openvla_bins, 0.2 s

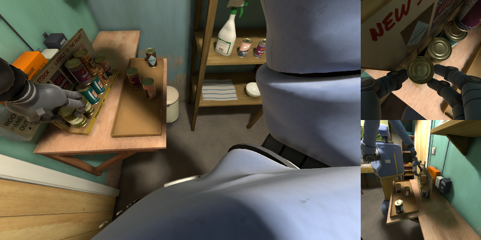R -390 -25 474, -23 20 95, 82 -49 30, 40, tips 0 -35 176, 15 33 178, -15 23 178. Base. Camera 501, 0 -54 -84

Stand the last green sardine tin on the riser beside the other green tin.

128 130 133 129 129 129 42 128 128 128 128 128 128 128 128 128 128 128 128
